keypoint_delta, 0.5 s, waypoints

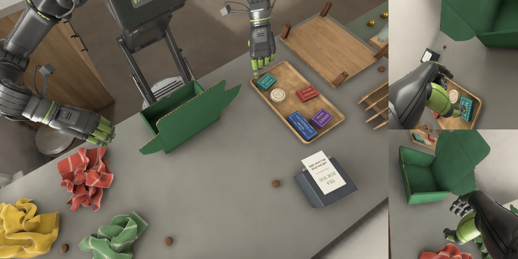R -313 567 246, 8 100 -1, 98 -8 -19, 41, tips 15 19 124, 21 75 125, 4 75 125, -13 76 122, -27 78 109. L 179 603 496, 17 98 -1, 3 0 100, 47, tips 15 -5 124, 15 -90 125, 6 -44 74, -10 -40 66, -22 -39 60. Base. Camera 741, -6 92 39, 100 6 0

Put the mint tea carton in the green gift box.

R500500500505500499496501500t500500500i500500500m500500500r500500500l500500500 L562517503459500511531500540t500498500i500502500m500500500r500500500l501500499 B500500500
